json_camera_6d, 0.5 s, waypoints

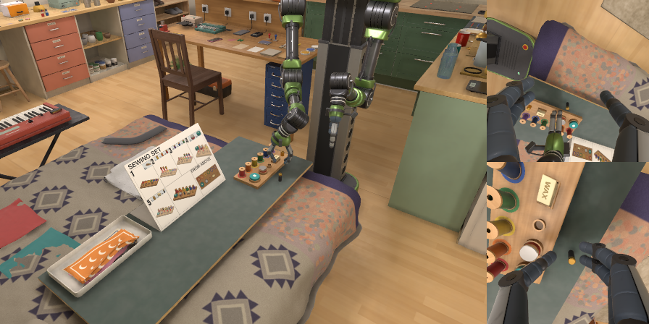R 173 -10 1697, 3 82 57, 99 5 -13, 34, tips 0 -26 145, 12 25 147, -12 25 147. L 381 -105 1541, 0 83 56, -25 54 -80, 100, tips 0 59 146, 12 -58 146, -12 -58 146. Base. Camera 1042, -1 -83 -56
{"right": {"position": [0.173, -0.010, 1.697], "rotation": [0.140, -0.566, 0.812, 0.990, 0.055, -0.133], "gripper": 0.034, "thumb": [0.000, -0.026, 0.145], "index": [0.012, 0.025, 0.147], "middle": [-0.012, 0.025, 0.147]}, "left": {"position": [0.381, -0.105, 1.541], "rotation": [0.969, 0.137, -0.208, -0.249, 0.541, -0.803], "gripper": 0.100, "thumb": [0.000, 0.059, 0.146], "index": [0.012, -0.058, 0.146], "middle": [-0.012, -0.058, 0.146]}, "base": [0.000, 0.000, 0.000]}

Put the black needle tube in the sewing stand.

{"right": {"position": [0.170, 0.021, 1.668], "rotation": [-0.059, -0.561, 0.826, 0.998, -0.043, 0.042], "gripper": 0.034, "thumb": [0.000, -0.026, 0.145], "index": [0.012, 0.025, 0.146], "middle": [-0.012, 0.025, 0.146]}, "left": {"position": [0.381, -0.105, 1.541], "rotation": [0.969, 0.136, -0.208, -0.249, 0.541, -0.803], "gripper": 0.100, "thumb": [0.000, 0.059, 0.146], "index": [0.012, -0.058, 0.147], "middle": [-0.012, -0.058, 0.147]}, "base": [0.000, 0.000, 0.000]}
